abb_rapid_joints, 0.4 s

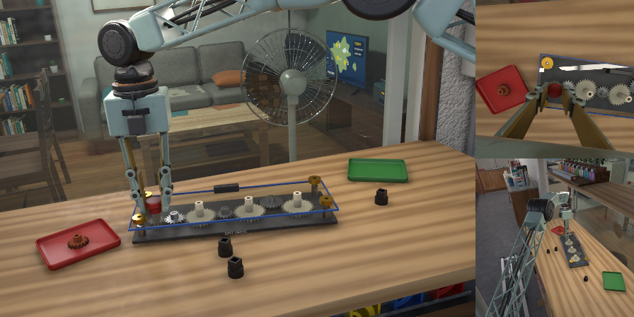R joints -51 55 51 0 74 63, 671 797 72, 0 0 -100, -20 -98 0, 34. Torso joints 13. Base. Camera -226 816 495, 91 -22 -36, -26 -96 -7
MoveAbsJ [-51.2,55.2,50.6,0.0,74.2,62.5], vmax, fine, tool0;
g_MoveTo 34.0;
Set_torso [13.1];
Set_base [0.0,0.0,0.0];

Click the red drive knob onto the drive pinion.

MoveAbsJ [-51.2,55.2,50.8,0.0,74.1,62.0], vmax, fine, tool0;
g_MoveTo 56.4;
Set_base [0.1,-0.1,0.0];
